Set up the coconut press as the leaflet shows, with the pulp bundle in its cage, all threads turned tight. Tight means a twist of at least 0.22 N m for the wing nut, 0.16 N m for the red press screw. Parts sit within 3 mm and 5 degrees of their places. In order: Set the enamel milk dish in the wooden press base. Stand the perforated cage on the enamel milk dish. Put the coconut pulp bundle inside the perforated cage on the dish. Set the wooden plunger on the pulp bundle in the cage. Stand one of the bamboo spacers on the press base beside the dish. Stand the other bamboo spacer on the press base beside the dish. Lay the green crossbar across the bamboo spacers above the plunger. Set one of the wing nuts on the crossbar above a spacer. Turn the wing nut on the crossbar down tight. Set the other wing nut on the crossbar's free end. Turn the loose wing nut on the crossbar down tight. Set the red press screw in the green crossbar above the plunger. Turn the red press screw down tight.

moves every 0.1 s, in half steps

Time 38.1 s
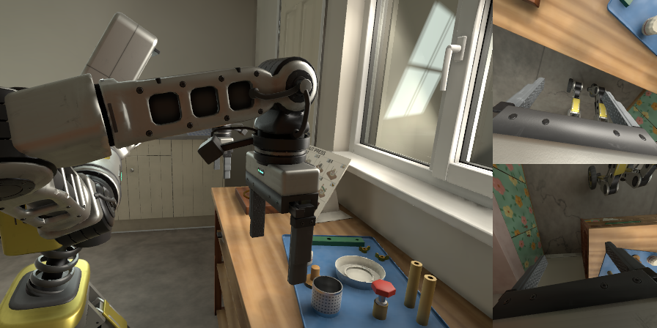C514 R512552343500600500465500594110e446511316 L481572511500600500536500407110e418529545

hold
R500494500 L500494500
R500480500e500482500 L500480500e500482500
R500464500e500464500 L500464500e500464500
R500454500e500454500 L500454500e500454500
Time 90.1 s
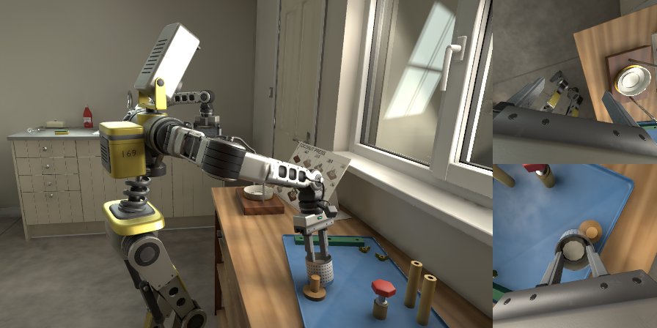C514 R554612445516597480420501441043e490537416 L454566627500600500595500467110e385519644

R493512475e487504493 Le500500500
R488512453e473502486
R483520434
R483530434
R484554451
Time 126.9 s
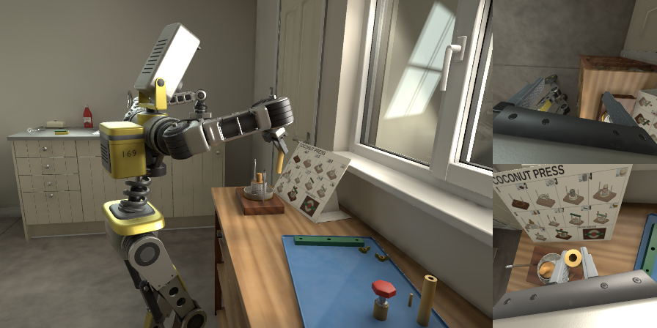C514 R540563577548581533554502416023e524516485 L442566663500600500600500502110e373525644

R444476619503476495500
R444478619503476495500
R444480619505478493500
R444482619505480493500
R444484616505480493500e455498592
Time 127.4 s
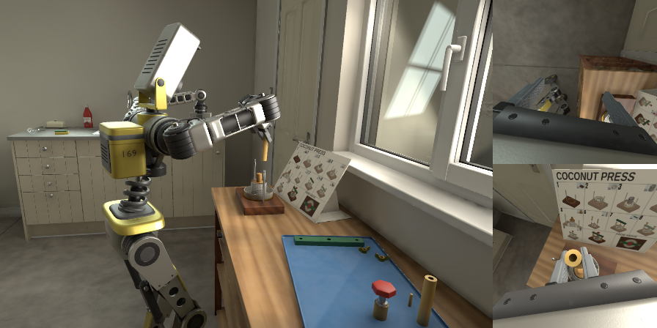C514 R525558610544578545570501428023e517515512 L442566663500600500600500502110e373525644

R450490604505480493500e454500580
R460494588505484493500
R471502564503488495500
R481508541502492496500
R491510520503496498500
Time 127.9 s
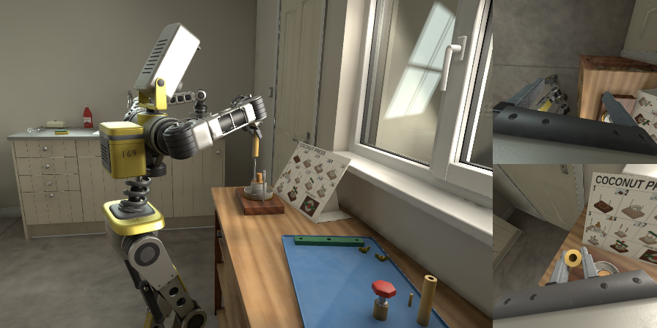C514 R516558628542575552578500437023e507517528 L442566663500600500600500502110e373525644

R499506508
hold
hold
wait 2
R502510499
R502522499498500501500
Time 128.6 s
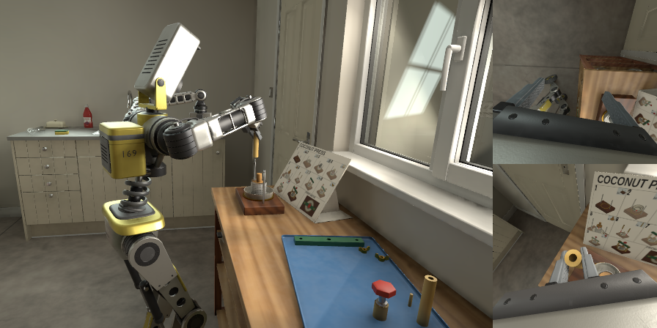C514 R516559628542574552578500437023e507518529 L442566663500600500600500502110e373525644

R500526500
R500528500
R499542498
R500560500
R500580500
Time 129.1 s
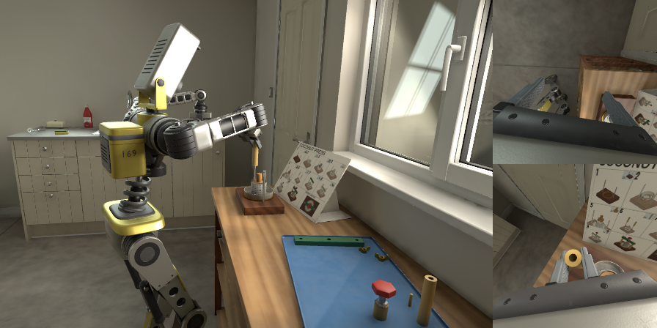C514 R516572628541575552578500437023e508523529 L442566663500600500600500502110e373525644

R500594500e502538509
R500598500
R499592498
R500580497
R500562500
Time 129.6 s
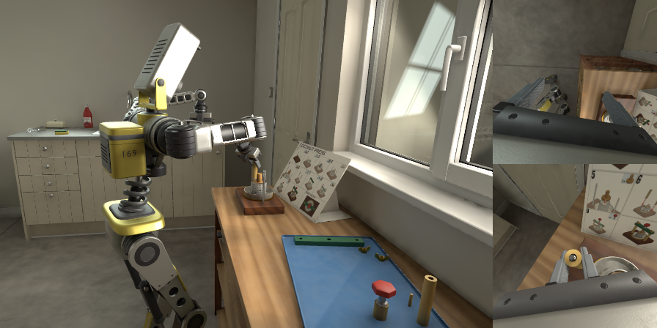C514 R516596628541575552578500437023e509535531 L442566663500600500600500502110e373525644

R500542500
R500526500
R500512500
hold
hold
R500502500500500500523
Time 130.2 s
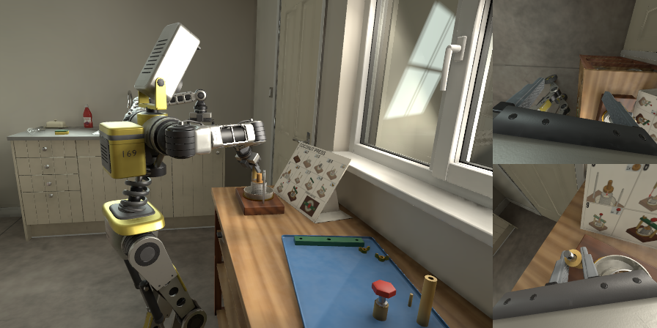C514 R516601628542575552578500437023e508539532 L442566663500600500600500502110e373525644

hold
hold
R500498500
R500490500
R500476500
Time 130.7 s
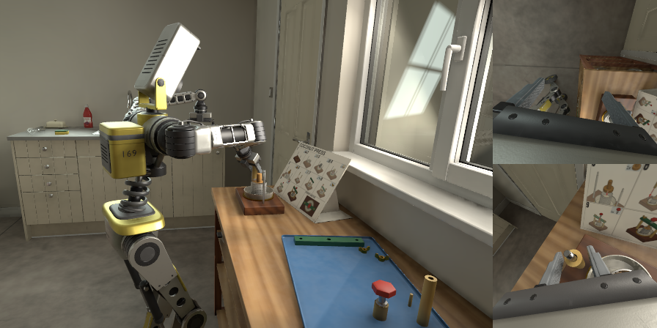C514 R516601628541575552578500438046e508539532 L442566663500600500600500502110e373525644

R500460500
R500446500
R502432499
R500420497e503452490
R508424484498504501500e506452485
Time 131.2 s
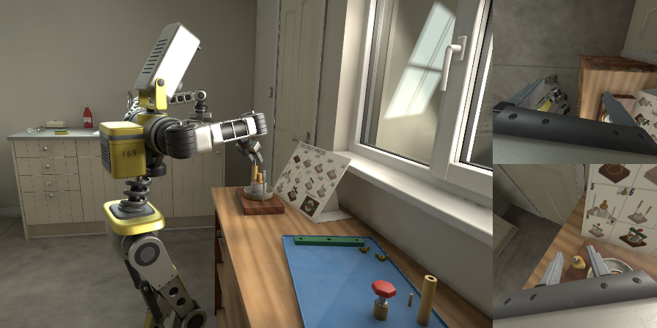C514 R516585628541575552578500438046e509530530 L442566663500600500600500502110e373525644

R517438464497508502500e516458469
R530464435495512504500e530468451
R543488407495518507500e542478431
R552508385493524508500e546486417
R557514376492526506500e543490412
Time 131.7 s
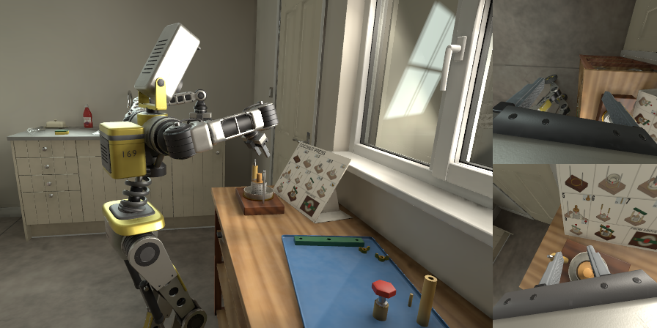C514 R523576611544578545570501429046e518522515 L442566663500600500600500502110e373525644

R557514373494526505500e536490410
R557516373494528505500
R557516373494528505500
R557516373492528503500
R557516373492528503500
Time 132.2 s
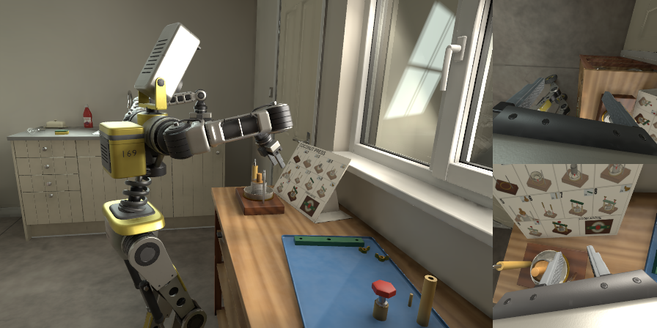C514 R538580578550582529551500414046e525521489 L442566663500600500600500502110e373525644

R557514373494528502500
R557514373494526502500e497506403
R556512374494526499500e491508408
R556512374493528498500e486514409
R556512374495528497500e480516411
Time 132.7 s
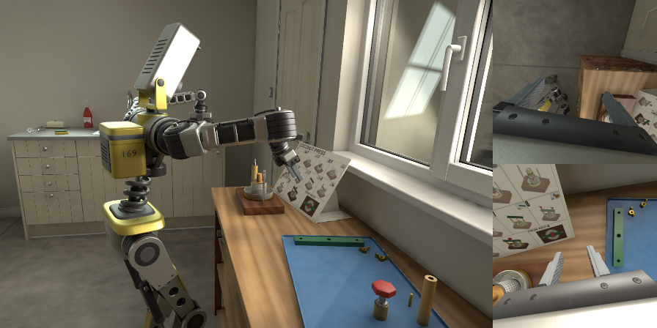C514 R554583543554583512528496404046e524524463 L442566663500600500600500502110e373525644

R556512374495528497500e476518415
R556512374496528495500e471522418
R556512374496528495500e466520422
R556510374496526495500
R555510377497526492500
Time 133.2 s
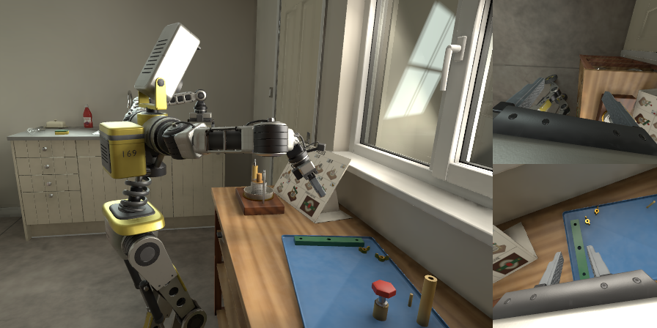C514 R570586506558581493500492400046e516530442 L442566663500600500600500502110e373525644

R556510374495526491500
R556510374495526491500
R556510374497526490500
R554510375498526488500
R554510375498526488500
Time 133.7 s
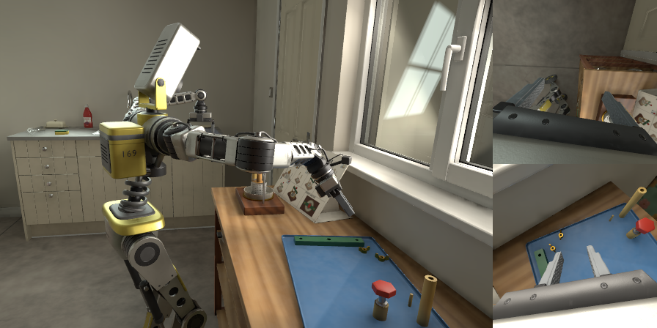C514 R584589475561577478478490403046e506537429 L442566663500600500600500502110e373525644

R557508376497524487500
R557510376497524487500
R554508375498524484500
R554508375498522484500
R555508377498522484500
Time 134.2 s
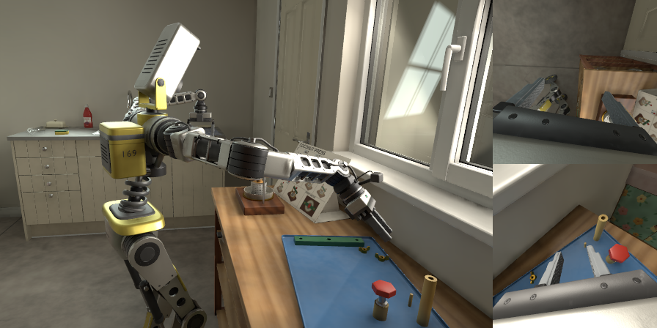C514 R600592437563568461453493412046e503539426 L442566663500600500600500502110e373525644

R555508380498522484500
R549508392498520484500
R542506408499516486500
R532504434500510487500e523498523
R522502457501506492500
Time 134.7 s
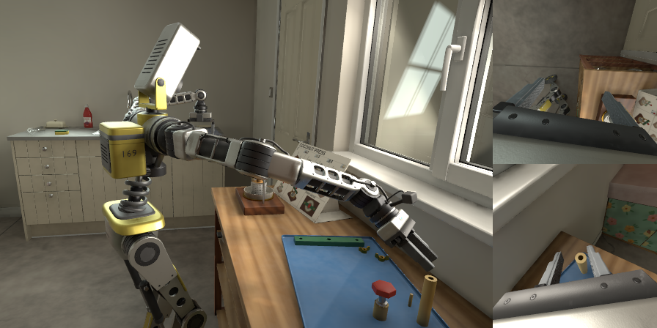C514 R612594410564559450439499421046e508539431 L442566663500600500600500502110e373524644

R514500479499504496500
R507502492
hold
L500500500
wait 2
R500516503502500499500
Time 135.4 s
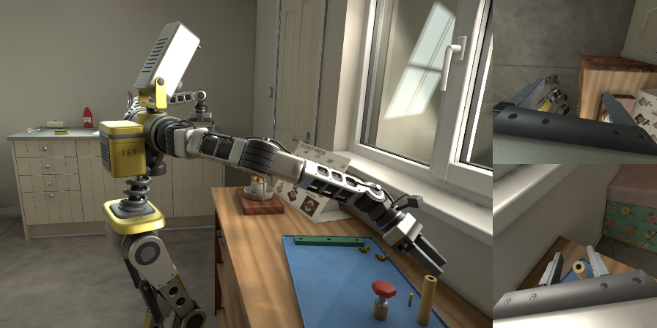C514 R614594407564557449438499422046e510540433 L442566663500600500600500502110e373524644

R500534503
R500554500
R499562498
R500552500
R500534500
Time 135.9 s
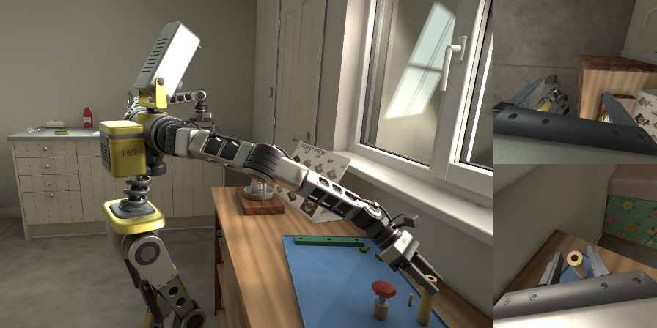C514 R614606407564557449438500422046e513544438 L442566663500600500600500502110e373524644

R498516501
R498506501
hold
hold
R500500500500500500460
R500498500500500500460
